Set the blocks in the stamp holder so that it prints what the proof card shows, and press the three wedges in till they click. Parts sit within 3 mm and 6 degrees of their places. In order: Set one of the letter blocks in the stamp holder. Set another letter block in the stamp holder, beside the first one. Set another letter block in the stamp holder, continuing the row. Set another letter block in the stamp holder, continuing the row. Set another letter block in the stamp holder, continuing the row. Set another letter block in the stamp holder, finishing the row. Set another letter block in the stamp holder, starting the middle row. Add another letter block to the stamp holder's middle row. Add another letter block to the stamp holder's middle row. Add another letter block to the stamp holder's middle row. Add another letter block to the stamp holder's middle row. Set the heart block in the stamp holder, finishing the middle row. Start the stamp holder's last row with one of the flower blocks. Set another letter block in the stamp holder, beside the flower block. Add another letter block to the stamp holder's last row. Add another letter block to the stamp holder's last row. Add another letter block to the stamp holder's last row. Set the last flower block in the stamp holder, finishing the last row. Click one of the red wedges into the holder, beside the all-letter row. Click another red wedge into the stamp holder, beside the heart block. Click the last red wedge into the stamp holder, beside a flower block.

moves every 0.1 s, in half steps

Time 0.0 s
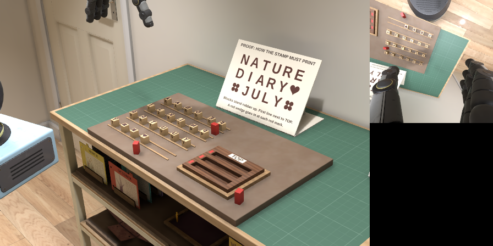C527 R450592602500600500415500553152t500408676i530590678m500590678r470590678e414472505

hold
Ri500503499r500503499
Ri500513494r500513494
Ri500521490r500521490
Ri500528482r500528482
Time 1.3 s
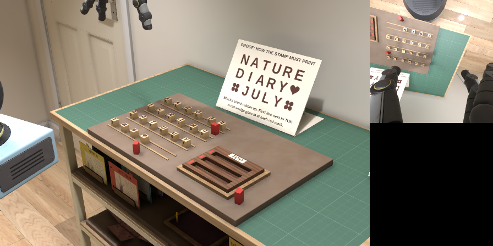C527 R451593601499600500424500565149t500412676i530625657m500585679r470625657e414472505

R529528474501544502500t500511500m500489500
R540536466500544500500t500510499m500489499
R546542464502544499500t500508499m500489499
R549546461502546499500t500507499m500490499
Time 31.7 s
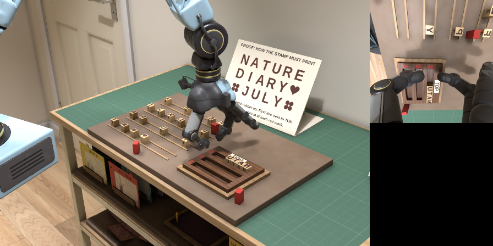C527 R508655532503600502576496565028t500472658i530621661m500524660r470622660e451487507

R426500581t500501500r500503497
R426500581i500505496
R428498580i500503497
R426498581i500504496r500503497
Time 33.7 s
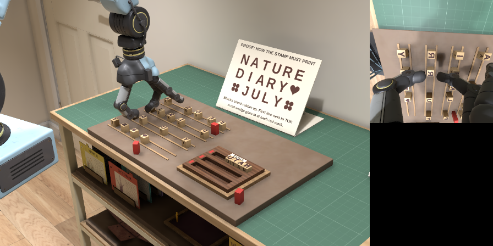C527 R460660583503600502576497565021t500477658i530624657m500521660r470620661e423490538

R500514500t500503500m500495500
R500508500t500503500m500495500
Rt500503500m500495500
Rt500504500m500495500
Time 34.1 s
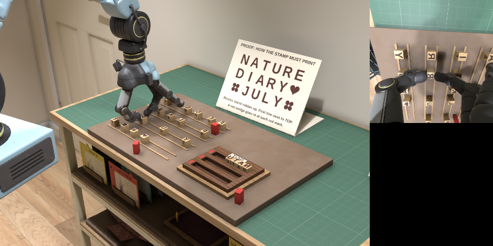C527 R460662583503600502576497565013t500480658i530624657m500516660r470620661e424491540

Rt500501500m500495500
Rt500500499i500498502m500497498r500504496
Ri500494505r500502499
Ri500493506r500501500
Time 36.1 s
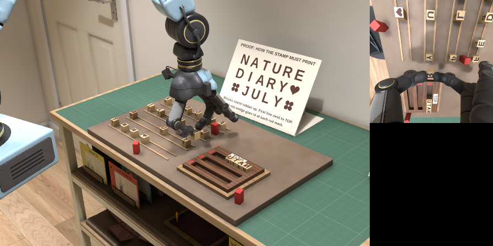C527 R501653540502600502576497565010t500480658i530614666m500514660r470613667e445486510

R571502423
R567504427
R549510445
R531516466
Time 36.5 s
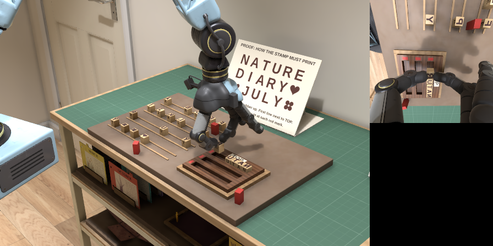C527 R514654525502600503576496565010t500480658i530614666m500514660r470613667e454488502

R514512485
hold
hold
hold
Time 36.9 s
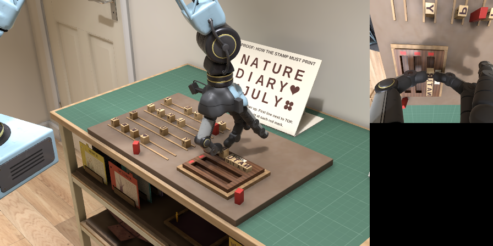C527 R516656523503600503576496565010t500480658i530614666m500514660r470613667e456489502

hold
R502504499
R503508498
R503510498
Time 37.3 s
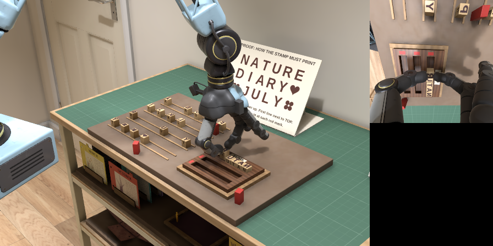C527 R517657523503600502576496565010t500480658i530614666m500514660r470613667e457490502

R502510499
R500510500
R500512500
R501510497
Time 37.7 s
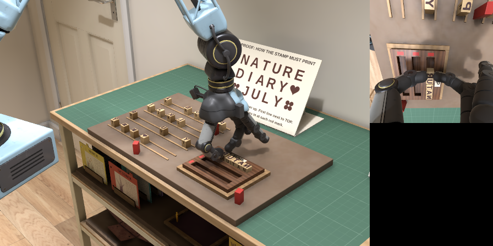C527 R517659523503600502576496565010t500480658i530614666m500514660r470613667e458491503

R502506496
hold
hold
hold
Rm500499500r500503498
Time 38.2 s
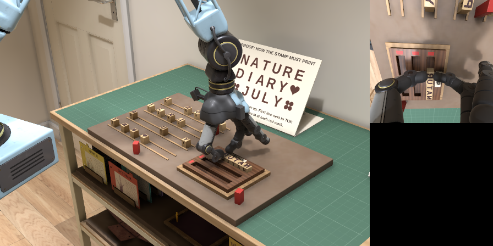C527 R517660523503600502576496565010t500480658i530614666m500514660r470613667e459491502

Rt500501500m500499500r500501500
R500498500t500499500m500501500
R499494503
R498484513t500498500m500502500r500498501
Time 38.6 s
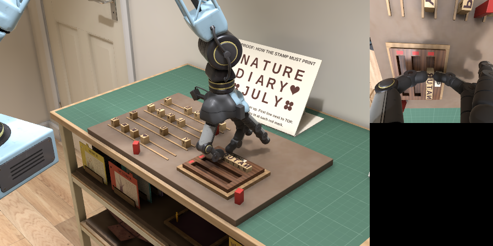C527 R517659523503600502576496565011t500480658i530614666m500514660r470613667e459491502

R496476530t500496500i500504497m500506500r500505497
R492480562t500493500i500507494m500509500r500508494
R488488592502500499500i500508493m500509500r500510492
R485496607t500496500i500506494r500508494
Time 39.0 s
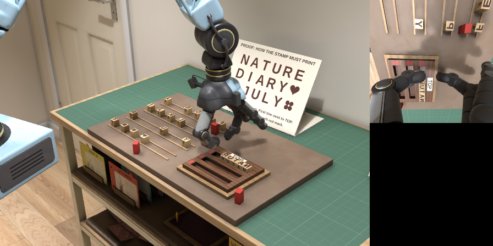C527 R515655535503600503576496565024t500474658i530620661m500522660r470620661e454490508

R487498611t500499500i500505496r500504496
R485500612m500501500r500504496
R485502612502500499500
R486502609
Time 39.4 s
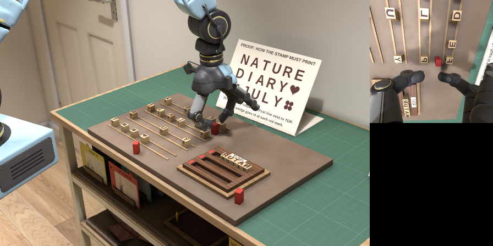C527 R512655559503600503576495565028t500473658i530625657m500525660r470624657e451494521

R487502602
R489512578502498499500
R493518548
R497514520502500499500
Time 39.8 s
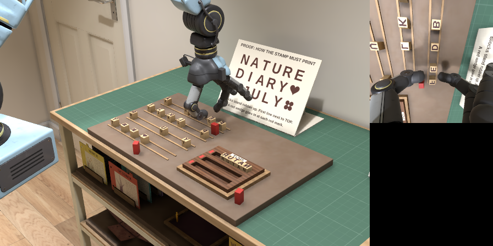C527 R510658576504600503575495566028t500473658i530625657m500525660r470624657e449498531

hold
hold
R499500498502500499500
R500500500
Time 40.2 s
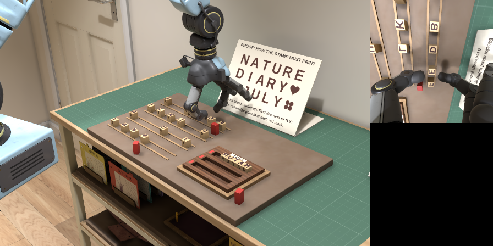C527 R510658576504600504576494565028t500473658i530625657m500525660r470624657e449498531

hold
R500500500t500502500m500498500
R502508503t500505500m500495500
R501516506t500505500m500495500
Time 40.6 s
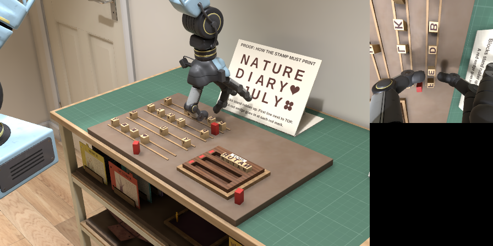C527 R510659577504600504576494565023t500476658i530625657m500522660r470624657e450499531

R501518506t500504500m500495500
R501516502t500503500m500495500
R500508500t500503500m500495500
Rt500503500m500495500
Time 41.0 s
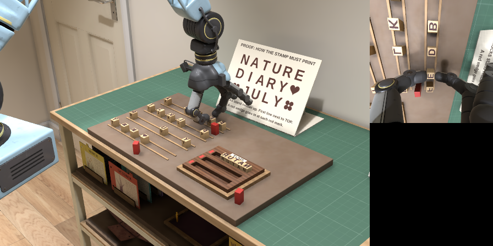C527 R510662577504600504576494565014t500479658i530625657m500516660r470624657e451501533

R500500500t500504500m500495500
Rt500504500m500495500
Rt500500499m500498499r500500501
Ri500497502m500497498r500495504
Rt500500498i500496504r500493506
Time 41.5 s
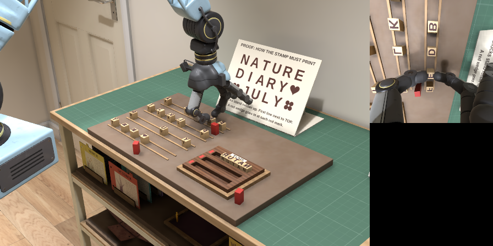C527 R510662577504600504576494565011t500480658i530624658m500514660r470625657e451501533

Ri500495504r500494505
R500498500i500493505m500499499
R500484500
R500468496t500502500i500494504m500498499r500503497
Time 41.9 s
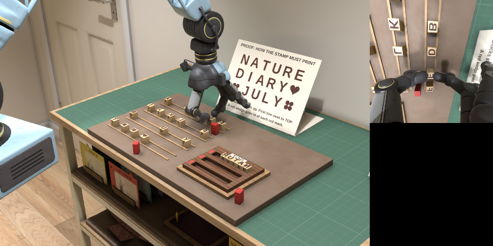C527 R510661577504600504576494565011t500480657i530616664m500514660r470615665e451500532

R501452474
R503448448i500498502
R505462424
R505484407r500505496
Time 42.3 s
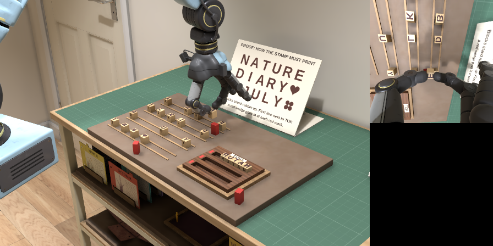C527 R511651568505600505575493565010t500480658i530613666m500514660r470613667e447493524

R505498400
R504500399
R504500399
R505500400498500501500
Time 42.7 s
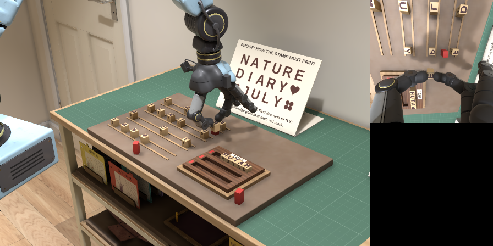C527 R512651549505600505575493565010t500480658i530613666m500514660r470614666e449488512

R506506405
R506510414
R501520437
R501524465
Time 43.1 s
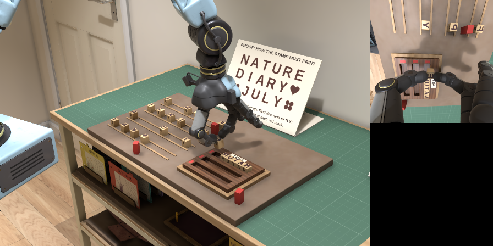C527 R513652529505600505575494565010t500480658i530613666m500514660r470614666e452487503

R500518488
R501506497
hold
hold
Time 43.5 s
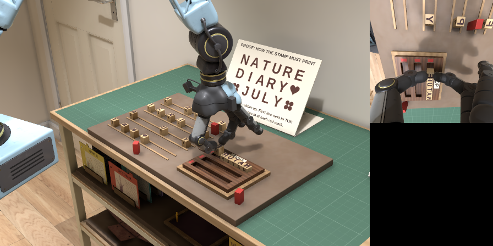C527 R513656527504600504575494565010t500480658i530613666m500514660r470614666e454488502

hold
R500504500498500501500
R502508499497500502500
R502512499
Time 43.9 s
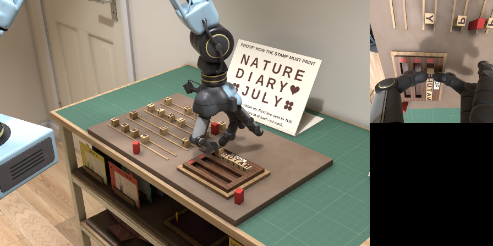C527 R513657527504600503575495566010t500480658i530613666m500514660r470614666e455489504

R501512497
R499512498
R500512500
R502510499
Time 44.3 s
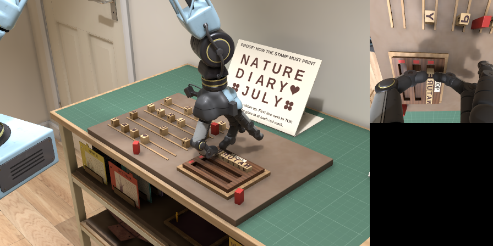C527 R513659526503600503575496565010t500480658i530613666m500514660r470614666e456490505

hold
R501502497
R501502497
hold
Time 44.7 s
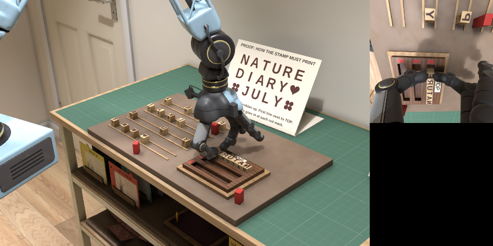C527 R514660526503600503576496565010t500480658i530613666m500514660r470614666e457491504

R502500499
hold
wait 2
Rm500498500
R500498500t500501500m500499500r500501499
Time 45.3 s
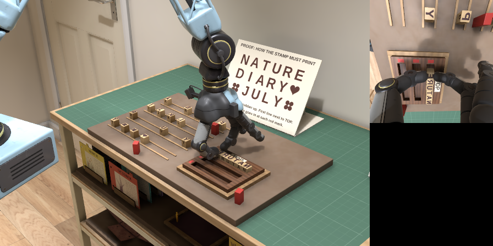C527 R514660526503600503576496565010t500480658i530613666m500514660r470614666e457491504

Rt500499500m500501500r500501500
R498494501
R497484511t500498500r500502499
R493476529502500499500t500496500i500505496m500505500r500505496
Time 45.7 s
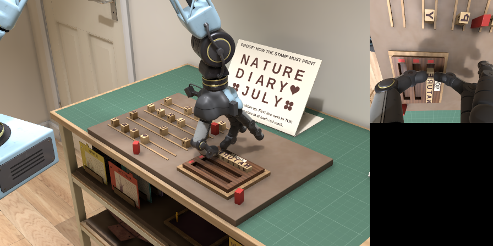C527 R514659526503600503576496565012t500480658i530613666m500515660r470613666e456490504

R488480560t500493500i500508494m500509500r500508494
R482490586i500509493m500509500r500506495
R478496602502500499500t500496500i500507494r500509492
R478498607i500505496r500505496e474510563
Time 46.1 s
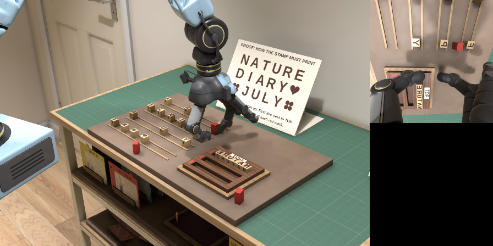C527 R510655543504600504576494565026t500473658i530621660m500523660r470619662e451489512

R477500605r500505496e475512565
R477500610501500497500r500505496e476514559
R478500607e476514555
R477500605503500498500e478518554
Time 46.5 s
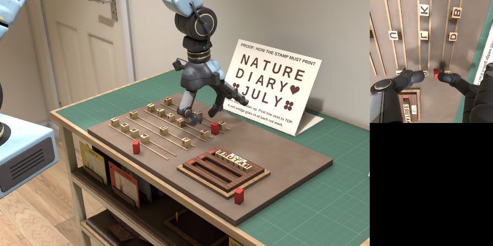C527 R506655563505600504576493565028t500473658i530625657m500524660r470623659e445493526

R479502604e479518551
R479504597e480520550
R484512573502500499500e489520541
R489518545e497518527
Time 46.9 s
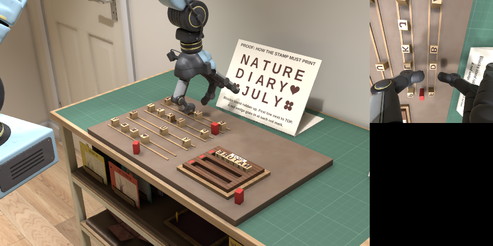C527 R501656584506600505576492565028t500473658i530625657m500524660r470625657e441497537

R496514518e502510512
Re501502502
R500498500
hold
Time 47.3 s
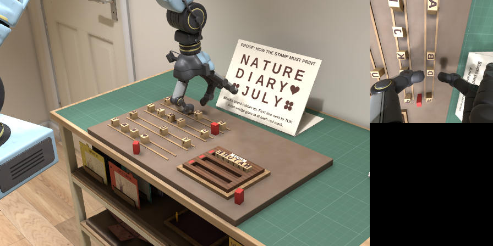C527 R500658588506600505576492565028t500473658i530625657m500524660r470625657e441499538

R500502500t500502500m500498500
R502510499498498501500t500506500m500495500
R502516499497496502500
R502518499m500495500
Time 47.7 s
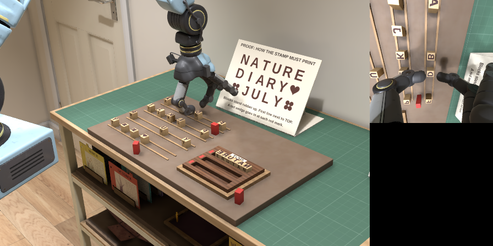C527 R500660588505600504575493566021t500476658i530625657m500521660r470625657e443500539

R501516497t500503500m500495500
Rt500503500m500495500
R500502500t500503500m500495500
Rt500504500m500495500
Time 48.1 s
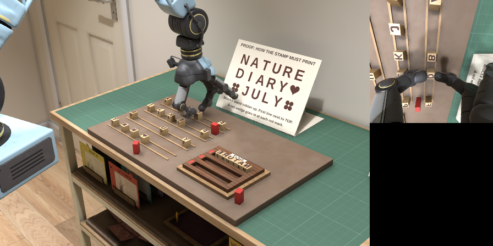C527 R500662588505600504575494566012t500480658i530625657m500515660r470625657e444501540

R500500500t500500499m500499499
Rt500500498i500498502m500498498r500497502
Ri500496503r500495504
Rt500502499i500495504m500497499r500494505
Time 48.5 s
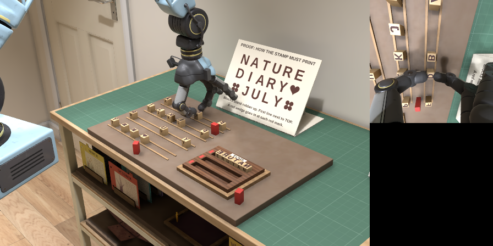C527 R500662588505600504575494566011t500480657i530623659m500514659r470622659e444501540

Ri500496503r500494505
R500498500i500494505r500493505
R499480498i500493505r500494504
R502462492
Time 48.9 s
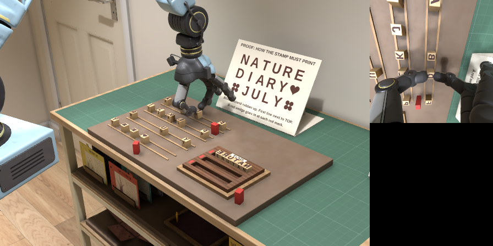C527 R501659588505600504575493566011t500480658i530615665m500514660r470613666e443500540

R510452460
R518456426
R525472403
R525490394
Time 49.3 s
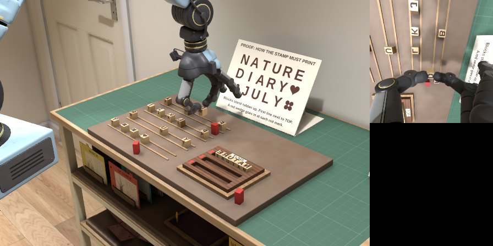C527 R504652574505600505575493566011t500480658i530613666m500514660r470613666e442493529

R526500391499502503500
R527500390
R526500388
R525500389
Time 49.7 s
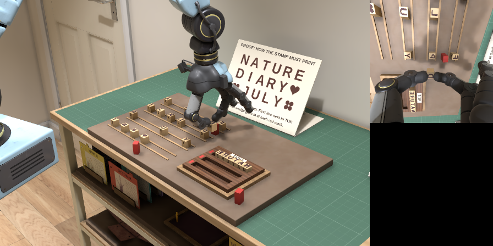C527 R510652548504600505575494566011t500480658i530613666m500514660r470613666e447489516

R527500390
R527500390
R527500390
R525500389
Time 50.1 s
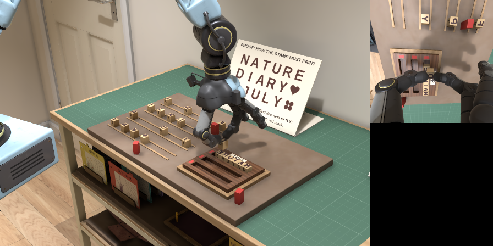C527 R516652525504600505575493566011t500480658i530613666m500514660r470613666e452487503

R526502391
R523506399497502499500
R517516424
R510522453
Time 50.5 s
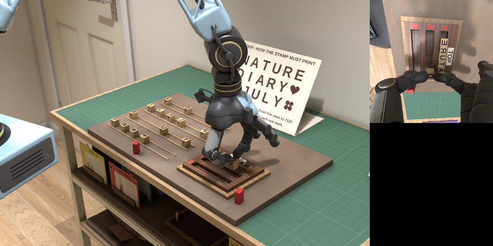C527 R521654506505600504576494565011t500480658i530613666m500514660r470613666e457487492

R506516478
hold
hold
hold
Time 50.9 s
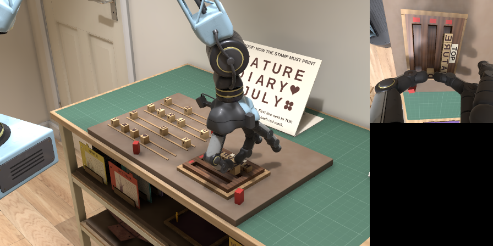C527 R521656504505600504576494565011t500480658i530613666m500514660r470613666e459488491

hold
R502504499
R503508498
R503510498
R502512499
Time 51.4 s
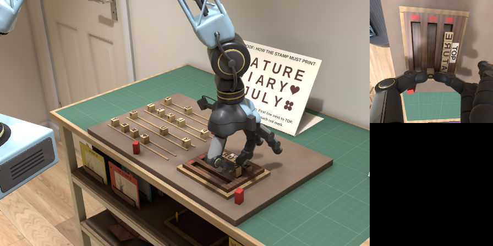C527 R522657504505600504576494565011t500480658i530613666m500514660r470613666e460489491

R500512500
R500512500
R501508497
R502506496
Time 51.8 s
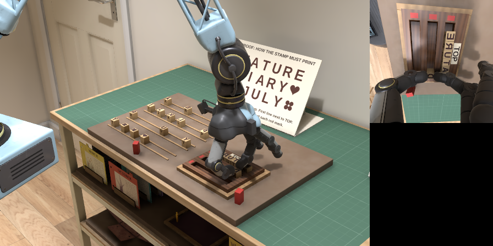C527 R522659504505600504576494565011t500480658i530613666m500514660r470613666e462491491

hold
hold
Rt500501500
Rm500499499
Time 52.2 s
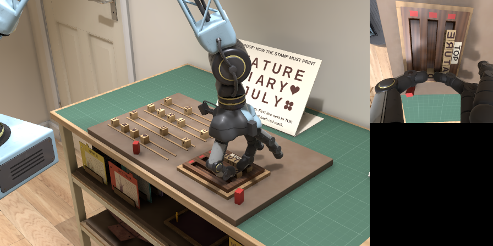C527 R523660503505600504576494565011t500480658i530613666m500514660r470613666e462491491

R500498500t500499500m500501500
R498494501
R493484511
R484476528501500502500t500496500i500505497m500505500r500505497
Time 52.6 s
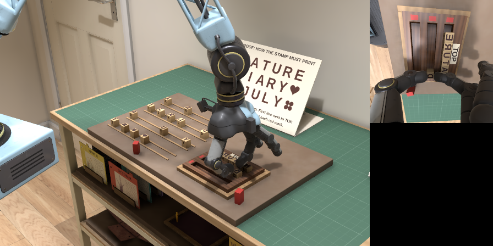C527 R521658505505600504576494565012t500480658i530613666m500515660r470613666e461490492

R468478557t500493500i500508494m500508500r500508494
R455488583i500509493m500509500r500509493
R447496597t500496500i500507494r500507494
R443498599
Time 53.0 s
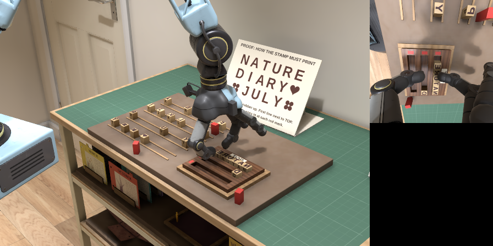C527 R511655522504600504576494565027t500474658i530622659m500524660r470622659e454487500

R445500598r500503498
R446500600i500502499
R444500601
R443500599
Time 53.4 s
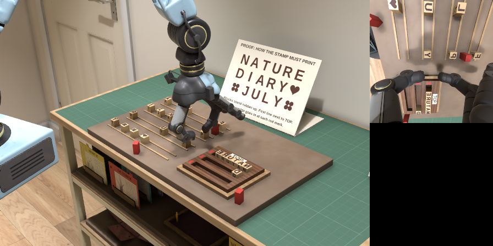C527 R499655543504600504576494565028t500473658i530624657m500525660r470625657e446487513

R443500599
R445500598i500501499
R445500598499500503500
R445500598
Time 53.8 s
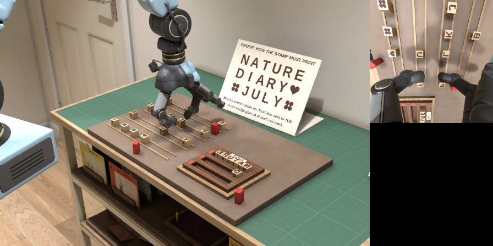C527 R487655564503600503576496565028t500473658i530623658m500525660r470625657e437488525

R444500601i500502498
R444498601
R443498599500498500500
R444500596
